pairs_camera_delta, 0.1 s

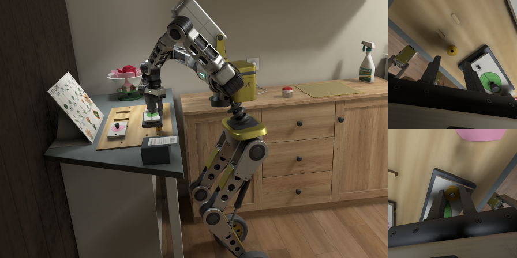R -222 -118 2091, 7 94 34, 76 -27 59, 29. L -174 -79 1859, 7 94 34, -66 -21 72, 47. Base. Camera 645, -7 -94 -34

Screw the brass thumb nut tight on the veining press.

R: rotation rx=+1.9 ry=+24.4 rz=+8.8 grip=-10 | L: position x=+0 y=+0 z=+0 | base forward=+0 left=+0 turn_left=+0.0
